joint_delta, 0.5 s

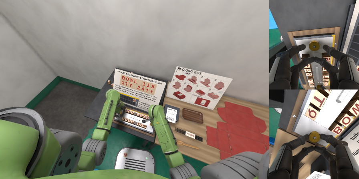R joints -23 -27 37 87 132 120 141, 361 -109 866, 4 -11 -99, 94 35 0, 27, tips 18 -20 147, 18 23 147, -18 6 143, -18 -7 143. L joints -1 -26 52 69 47 -119 -157, 407 165 874, -4 -11 -99, 95 -32 -1, 46, tips 19 31 146, 18 -31 146, -18 -4 141, -18 6 141. Torso joints 839. Base. Head 8 55. Camera 103 11 1675, 57 8 -82, 14 -99 0

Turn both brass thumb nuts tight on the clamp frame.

R500500500500499501504519t501490499i500510500m500519503r500483503 L501482538510528454530499t500501500i500499500m500521488r500479488 B500500500
